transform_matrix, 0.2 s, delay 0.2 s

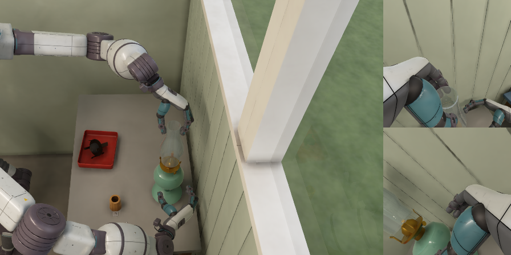R 834 -218 915, -21 95 -21, 98 22 -2, 96, tips 22 0 153, 30 116 155, 6 116 154. L 814 -105 1178, 0 -43 -90, -100 -3 1, 47, tips 21 -22 153, 30 -90 155, 5 -89 154. Base. Camera 716 -1026 2292, 11 64 -76, 99 -5 10
right matrix: -0.029 0.976 -0.214 0.834 0.208 0.215 0.954 -0.218 0.978 -0.017 -0.209 0.915; gripper: 0.096; thumb: 0.022 0.000 0.153; index: 0.030 0.116 0.155; middle: 0.006 0.116 0.154
left matrix: 0.026 -1.000 0.005 0.814 -0.903 -0.025 -0.428 -0.105 0.428 0.007 -0.904 1.178; gripper: 0.047; thumb: 0.021 -0.022 0.153; index: 0.030 -0.090 0.155; middle: 0.005 -0.089 0.154
base: 0.000 0.000 0.000

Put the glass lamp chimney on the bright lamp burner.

right matrix: -0.029 0.976 -0.214 0.834 0.208 0.216 0.954 -0.218 0.978 -0.016 -0.209 0.915; thumb: 0.022 0.000 0.154
left matrix: 0.026 -1.000 0.006 0.814 -0.903 -0.026 -0.429 -0.105 0.429 0.006 -0.903 1.150; gripper: 0.032; thumb: 0.022 -0.037 0.150; index: 0.029 -0.079 0.153; middle: 0.006 -0.084 0.154
